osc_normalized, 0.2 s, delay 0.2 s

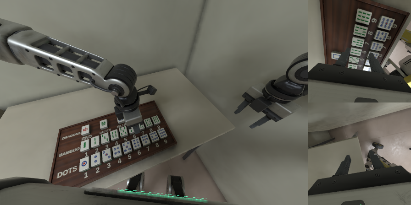R 349 -319 107, 0 0 -100, -89 -45 0, 56. L 304 98 79, 0 -1 -100, -89 -45 0, 56. Base. Head 5 50. Camera 117 7 440, 64 5 -77, 9 -100 0

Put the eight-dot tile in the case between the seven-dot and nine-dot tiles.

[0.000, 0.000, 0.000, 0.000, 0.000, 0.000, -0.01, 0.070, 0.217, 0.121, 0.000, 0.000, 0.000, -0.01, 0.000, 0.000, 0.000, 0.000, 0.000]
